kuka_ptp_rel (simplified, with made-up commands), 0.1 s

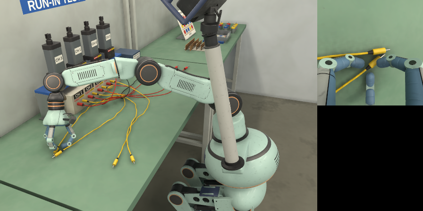R joints -37 46 41 16 77 -19, 510 482 5, -15 39 -91, 63 74 21, 27, tips 0 -21 132, 19 11 133, -19 11 132. Torso joints 30. Base. Camera -189 1077 631, 36 -80 -48, -92 -40 -3

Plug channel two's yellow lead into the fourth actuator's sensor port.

PTP_REL {A1 -0.01, A2 -0.05, A3 0.17, A4 0.01, A5 -0.13, A6 -0.03}
GRIP(18.3)
